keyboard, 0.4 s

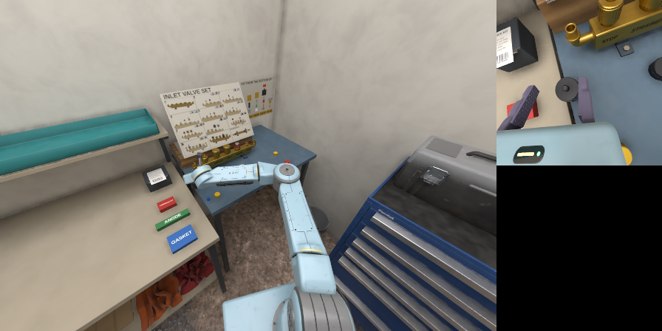R -252 561 641, -38 56 74, 89 -1 46, 67. Head -13 38. Camera 1464, 0 62 78, 100 0 0

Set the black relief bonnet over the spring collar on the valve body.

> f3
